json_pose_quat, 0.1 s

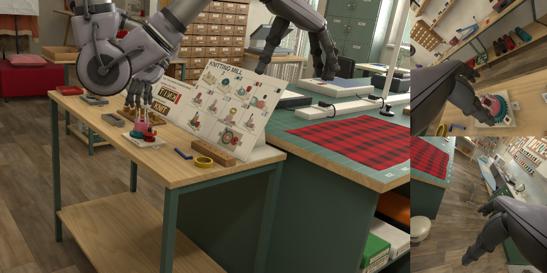R 429 -279 389, 1 0 -100, 100 -1 1, 96, tips 15 -12 123, 26 105 124, 5 106 125, -16 106 122, -40 102 103. L 153 385 131, -7 -10 -99, 65 75 -12, 91, tips 15 8 124, 25 -101 126, 5 -95 126, -14 -85 123, -34 -75 111. Base. Camera 168 -951 496, 16 93 -33, 99 -13 9
{"right": {"position": [0.429, -0.279, 0.389], "rotation": [0.004, 0.709, 0.705, 0.004], "gripper": 0.096, "thumb": [0.015, -0.012, 0.123], "index": [0.026, 0.105, 0.124], "middle": [0.005, 0.106, 0.125], "ring": [-0.016, 0.106, 0.122], "little": [-0.040, 0.102, 0.103]}, "left": {"position": [0.153, 0.385, 0.131], "rotation": [0.014, -0.351, -0.935, 0.057], "gripper": 0.091, "thumb": [0.015, 0.008, 0.124], "index": [0.025, -0.101, 0.126], "middle": [0.005, -0.095, 0.126], "ring": [-0.014, -0.085, 0.123], "little": [-0.034, -0.075, 0.111]}, "base": [0.000, 0.000, 0.000]}

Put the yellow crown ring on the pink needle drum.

{"left": {"position": [0.153, 0.385, 0.132], "gripper": 0.096, "thumb": [0.015, 0.012, 0.123], "index": [0.026, -0.105, 0.125], "middle": [0.005, -0.106, 0.125], "ring": [-0.016, -0.105, 0.122], "little": [-0.040, -0.099, 0.105]}}
